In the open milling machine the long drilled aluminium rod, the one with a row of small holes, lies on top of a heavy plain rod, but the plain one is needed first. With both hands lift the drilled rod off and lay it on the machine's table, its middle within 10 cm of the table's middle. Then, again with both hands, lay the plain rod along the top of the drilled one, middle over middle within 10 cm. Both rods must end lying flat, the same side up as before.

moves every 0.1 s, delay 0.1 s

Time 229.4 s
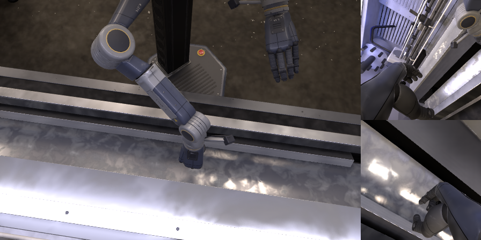C568 R517769327511588546487547413043t517509625i515591628m506543574r490540566l478539560e458674370 L568693367536587466514531594076t515499625i521408626m504407625r488407622l473409609e619660454

Rt499481499i500515496
Rt500494499
Rt500497499i500507498
hold
Rt500508501i500495502
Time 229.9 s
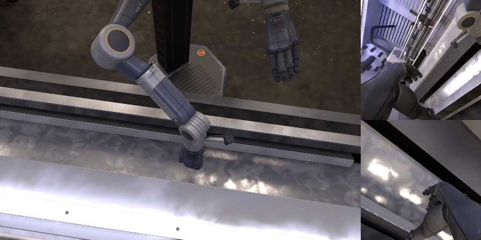C568 R517769327511588546487547413071t515488623i515606624m506543574r490540566l478539560e458674370 L568693367536587466514531594076t515499625i521408626m504407625r488407622l473409609e619660454

Rt500516501i500489501
Rt500516501i500489501
Rt500512500i500488500
Rt500513500i500488500
Rt500514500i500487500
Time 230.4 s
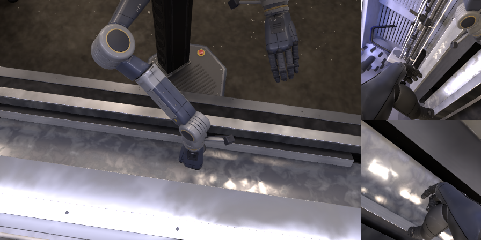C568 R517769327511588546487547413043t516508624i515589625m506543574r490540566l478539560e458674370 L568693367536587466514531594076t515499625i521408626m504407625r488407622l473409609e619660454

Rt500514500i500488500
Rt500510500i500488500
Rt500502500i500495500r500500499l501500499
Rt501515497i502482497m500500498r500500497l501501498
Rt500499500i500498500m500500501r501500500l501500500
